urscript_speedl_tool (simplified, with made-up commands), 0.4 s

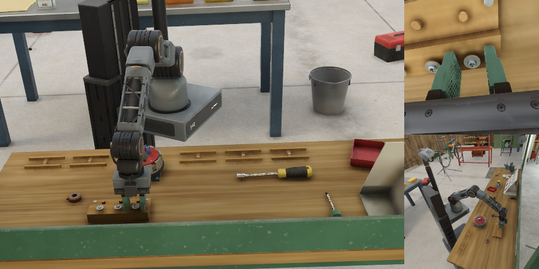R -226 893 1201, -1 100 -1, 100 1 0, 33. Base. Camera 1740, -2 49 87, 100 4 0

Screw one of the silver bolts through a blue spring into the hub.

speedl(in_tool([0.000, 0.000, 0.000, -0.01, -0.01, 0.00]), a=5)
rq_move(255)
set_base([0.000, 0.000, 0.000])
